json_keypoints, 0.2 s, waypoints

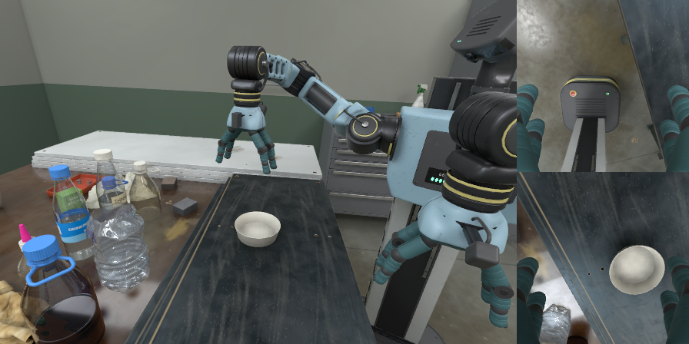R 310 -477 222, 0 0 -100, 0 100 0, 112, tips 19 -66 131, 19 66 131, -19 66 131, -19 -66 131. L 468 -86 170, 0 0 -100, 0 -100 0, 112, tips 19 66 131, 19 -66 131, -19 -66 131, -19 66 131. Camera 813 -192 440, -82 -41 -39, -46 89 4
{"right": {"points": [310.3, -477.6, 342.3, 310.0, -543.2, 222.2, 310.0, -411.5, 222.4], "thumb": [18.6, -65.8, 131.2], "index": [18.6, 65.7, 131.2], "middle": [-18.6, 65.7, 131.2], "ring": [-18.6, -65.7, 131.2]}, "left": {"points": [467.7, -85.7, 290.3, 467.7, -151.5, 170.3, 467.4, -19.8, 170.4], "thumb": [18.6, 66.1, 131.0], "index": [18.6, -66.2, 131.0], "middle": [-18.6, -66.2, 131.0], "ring": [-18.6, 66.2, 131.0]}}

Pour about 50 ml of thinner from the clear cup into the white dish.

{"right": {"points": [311.2, -477.7, 322.5, 311.1, -543.3, 202.4, 311.1, -411.6, 202.6]}, "left": {"points": [467.1, -85.2, 270.8, 467.1, -150.9, 150.7, 466.9, -19.2, 150.8]}}
